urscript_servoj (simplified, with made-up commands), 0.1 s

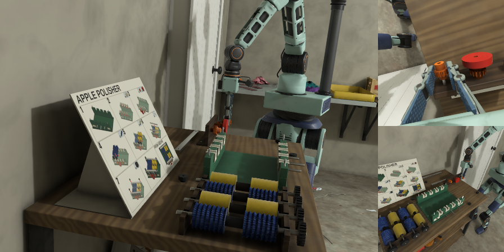R joints -3 28 -30 123 25 34 27, 395 -159 73, 1 0 -100, 96 29 0, 29. Torso joints 367. Base. Camera 1805 445 400, -85 -47 -23, -50 86 7
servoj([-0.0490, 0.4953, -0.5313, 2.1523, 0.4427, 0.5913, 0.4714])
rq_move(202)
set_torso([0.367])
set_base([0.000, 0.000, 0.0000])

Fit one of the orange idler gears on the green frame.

servoj([-0.1270, 0.4585, -0.5383, 2.2079, 0.4318, 0.5701, 0.5395])
rq_move(219)
